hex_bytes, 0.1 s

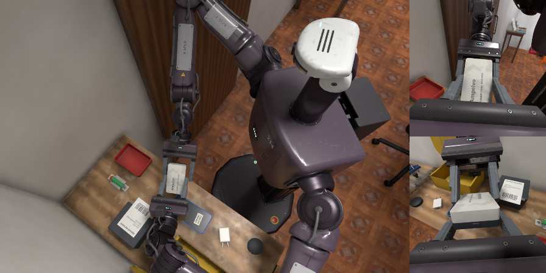R -91 869 231, -11 58 -81, -99 0 13, 78. L -94 831 205, 13 27 95, 99 0 -13, 57. Base. Camera 1024, 0 92 40, 100 0 0

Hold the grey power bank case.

8008008008008008004A7800800800800800800926800800800
